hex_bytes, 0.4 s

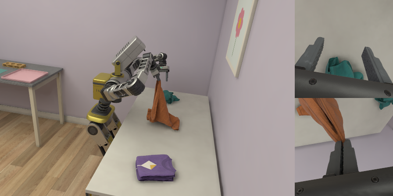R 127 570 1599, 43 81 39, -28 -30 91, 2. L 192 704 1948, 7 90 -42, -89 25 38, 66. Base. Camera 1735, 3 41 91, 100 -8 0

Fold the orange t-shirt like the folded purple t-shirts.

64B8FE63A6D26DB56EFFF800800800800800800673800800800
